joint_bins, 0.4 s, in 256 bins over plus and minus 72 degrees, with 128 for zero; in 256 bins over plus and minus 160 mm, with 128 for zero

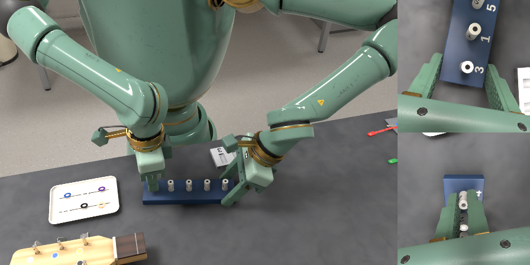R joints 103 -21 -110 66 -105 85 -66, 430 169 43, 0 1 -100, -81 -59 0, 11. L joints 44 91 -64 127 104 -46 -28, 368 313 20, 19 -46 -87, -92 -39 0, 54. Torso joints 244. Camera 864 448 663, -68 -27 -69, -37 93 0

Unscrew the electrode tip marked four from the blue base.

131 127 124 128 134 124 50 0 128 128 128 128 128 128 128 102 128
